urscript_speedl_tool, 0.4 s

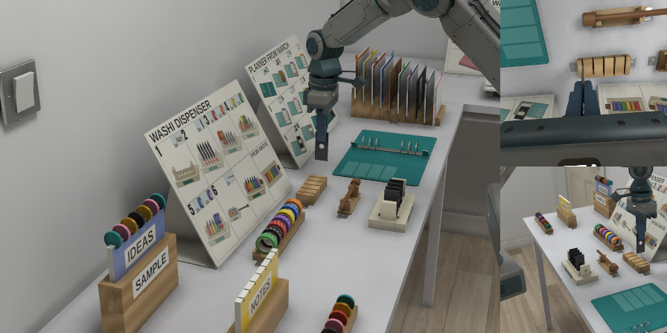R 167 598 1625, 0 100 0, -35 0 -94, 2. Camera 1515, 0 38 92, 100 1 0

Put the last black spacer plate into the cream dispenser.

speedl(in_tool([0.211, 0.048, -0.026, 0.00, 0.00, 0.00]), a=5)
rq_move(255)
